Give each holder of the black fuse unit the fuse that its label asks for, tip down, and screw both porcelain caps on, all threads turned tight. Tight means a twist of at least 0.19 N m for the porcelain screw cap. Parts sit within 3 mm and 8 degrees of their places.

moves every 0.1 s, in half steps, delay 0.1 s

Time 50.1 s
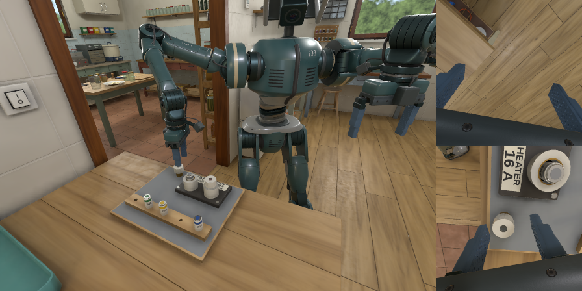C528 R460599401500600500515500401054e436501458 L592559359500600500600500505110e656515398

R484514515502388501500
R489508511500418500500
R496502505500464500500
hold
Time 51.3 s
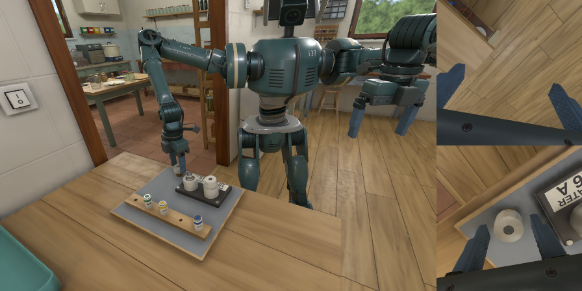C528 R457610404500600500566500425054e434507456 L592559359500600500600500505110e656515398

hold
R500500500
R500498500500500500460
R500498500500500500460
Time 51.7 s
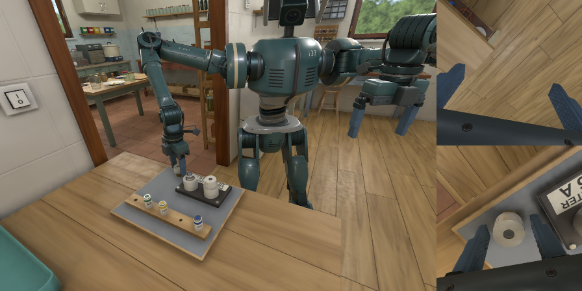C528 R457611403500600500566500425054e434508456 L592559359500600500600500505110e656515398

R500500500500500500460
R500500500500500500460
R500500500500500500464
hold
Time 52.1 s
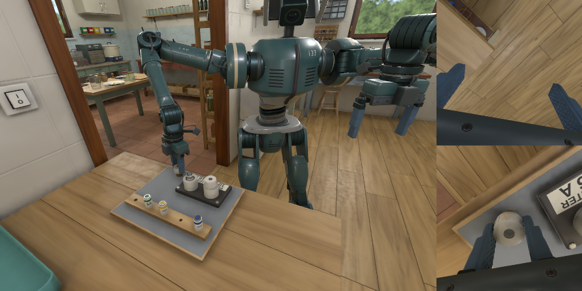C528 R457611403500600500566500425035e434508456 L592559359500600500600500505110e656515398

R500498500500498500500
R500480500500484500500
R501458498500470500500
R505432493500464500500
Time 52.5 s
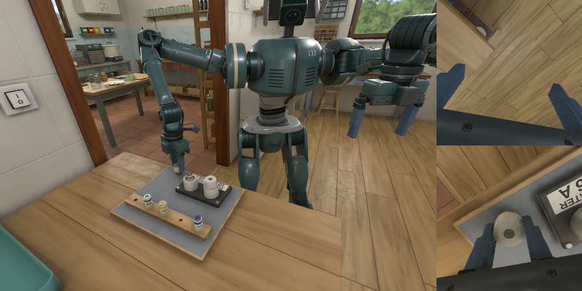C528 R457606403500600500574500433035e435504457 L592559359500600500600500505110e656515398

R511420483500464500500
R529432457500462500500
R540456438503464499500
R533482446503474499500
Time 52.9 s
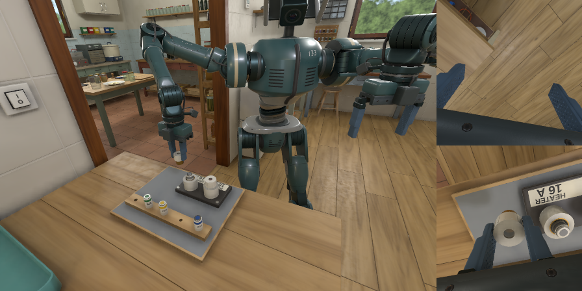C528 R462592395500600500590500456035e435505457 L592559359500600500600500505110e656515398

R522496463500484500500e488546474
R517500477498490499500e492540482
R517500477498490499500e487566489
R513502477500490500500e485598494
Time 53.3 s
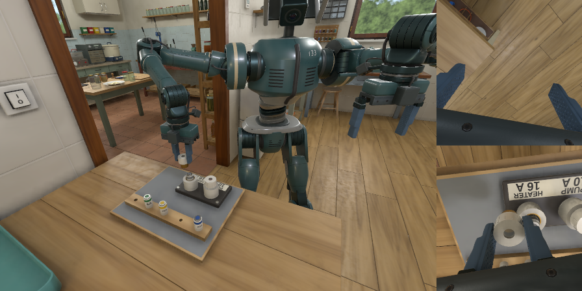C528 R467591389500600500594500466035e432517452 L592559359500600500600500505110e656515398

R510504480500490500500e495646496 Le499496502
R515502478500486500500e510662485
R524500470500474500500e521624465
R521498473502472501500 Le499504497
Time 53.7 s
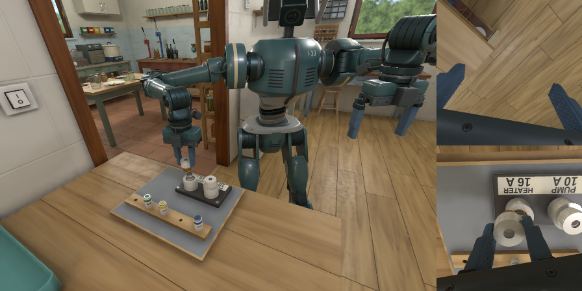C528 R470592383500600500598500481035e433546449 L592559358500600500600500505110e656514398

R512500485500484500500
hold
hold
hold
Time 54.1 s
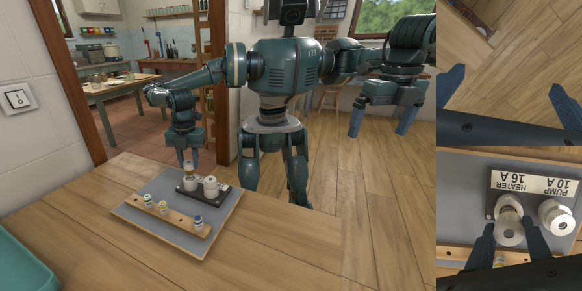C528 R471592382500600500599500485035e435549446 L592559359500600500600500505110e656515398

R498502499
R496504499
R497506497
R499510497
R500512500
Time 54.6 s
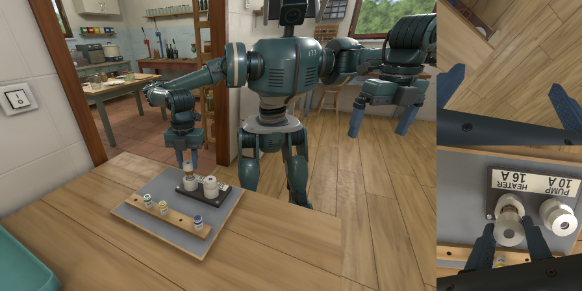C528 R471593381500600500599499485035e435550446 L592559359500600500600500505110e656515398

R499512502
R500510500
R500510500
R500512500
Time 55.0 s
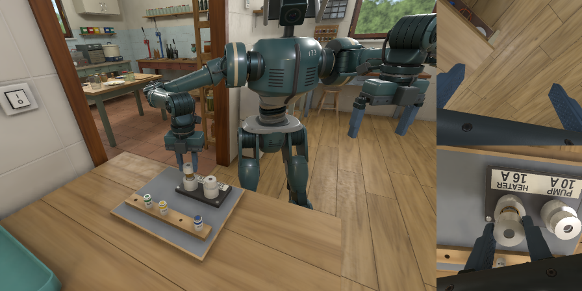C528 R471595381501600500599499485035e435550447 L592559359500600500600500505110e656515398

R500512500
R500510500
R500508500
R502506501
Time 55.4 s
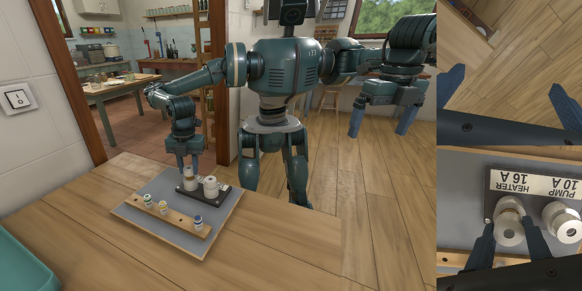C528 R471597381501600500599499485035e435551447 L592559359500600500600500505110e656515398

R500500500
hold
hold
hold
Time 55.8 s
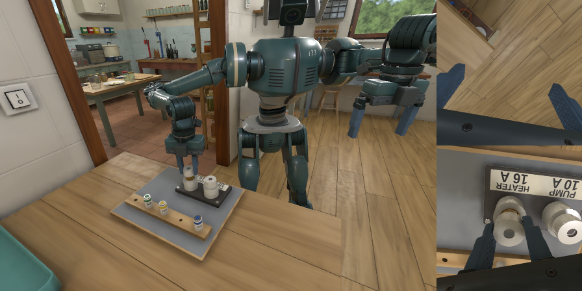C528 R471597381501600500599499485035e435551447 L592559359500600500600500505110e656515398

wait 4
R502498501
R502496501
R503496499
hold
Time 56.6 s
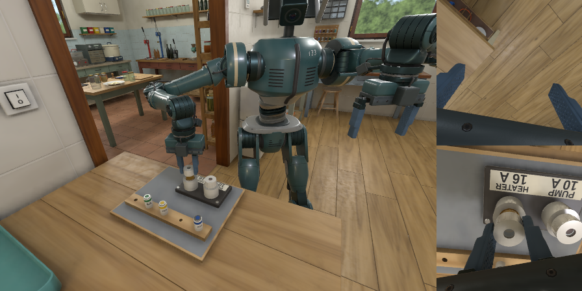C528 R471597381501600500599499485035e435551447 L592559359500600500600500505110e656515398

R500504500
hold
R500504500
R500506500
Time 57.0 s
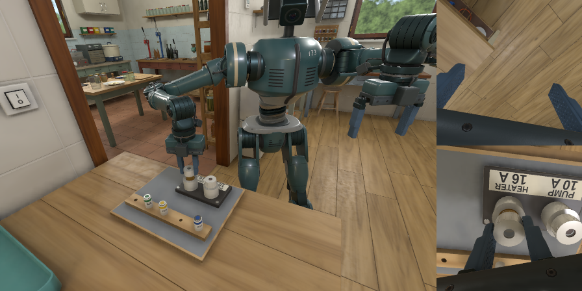C528 R471597381501600500599499485035e435551447 L592559359500600500600500505110e656515398

R500508500
R500500500
hold
hold
